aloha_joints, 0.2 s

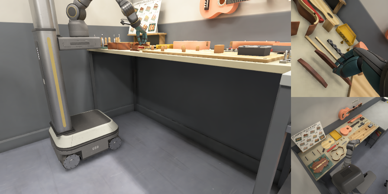R joints 49 40 -23 98 69 53 -116, 328 -380 848, 0 0 -100, 100 3 0, 4, tips 13 31 104, 18 48 105, 3 48 105. Torso joints 528. Base. Camera -372 -1310 877, 58 75 -32, 79 -62 -1
[0.856, 0.702, -0.406, 1.708, 1.206, 0.931, -2.027, 0.05, 0.013, 0.031, 0.104, 0.018, 0.048, 0.105, 0.003, 0.048, 0.105, 0.528, 0.000, 0.000, 0.000]

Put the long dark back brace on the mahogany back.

[0.809, 0.583, -0.389, 1.820, 1.106, 1.017, -2.095, 0.01, 0.014, 0.039, 0.102, 0.018, 0.043, 0.104, 0.003, 0.046, 0.104, 0.528, 0.000, 0.000, 0.000]
